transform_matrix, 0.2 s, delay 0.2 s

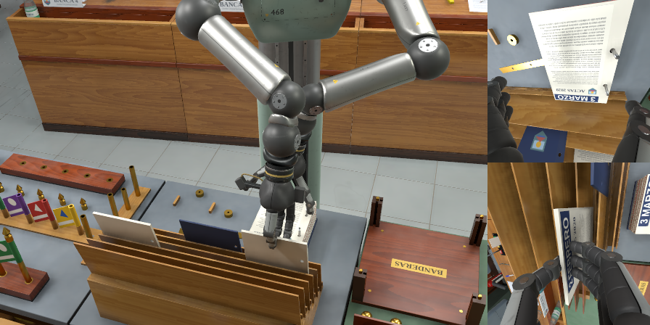R 720 -120 280, 27 -11 -96, -89 35 -30, 4, tips 0 -12 144, 23 9 146, 0 9 146, -23 9 147. L 461 -90 160, 18 -27 -94, 52 84 -14, 126, tips 0 91 134, 23 -90 136, 0 -90 136, -23 -90 136. Base. Camera 1560 -166 1165, -78 -1 -62, 4 100 -6
right matrix: -0.366 -0.890 0.273 0.720 -0.931 0.348 -0.112 -0.120 0.005 -0.295 -0.955 0.280; gripper: 0.004; thumb: 0.000 -0.012 0.144; index: 0.023 0.009 0.146; middle: 0.000 0.009 0.146; ring: -0.023 0.009 0.147
left matrix: -0.834 0.519 0.184 0.461 0.464 0.843 -0.274 -0.090 -0.298 -0.143 -0.944 0.160; gripper: 0.126; thumb: 0.000 0.091 0.134; index: 0.023 -0.090 0.136; middle: 0.000 -0.090 0.136; ring: -0.023 -0.090 0.136
base: 0.000 0.000 0.000

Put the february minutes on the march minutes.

right matrix: -0.364 -0.906 0.215 0.692 -0.931 0.352 -0.095 -0.110 0.010 -0.234 -0.972 0.386; gripper: 0.000; thumb: 0.000 0.004 0.137; index: 0.023 0.000 0.142; middle: 0.000 0.002 0.143; ring: -0.023 0.000 0.143
left matrix: -0.598 0.713 0.367 0.455 0.449 0.677 -0.583 -0.100 -0.664 -0.184 -0.725 0.268; thumb: 0.000 0.092 0.133; index: 0.023 -0.091 0.136; middle: 0.000 -0.091 0.136
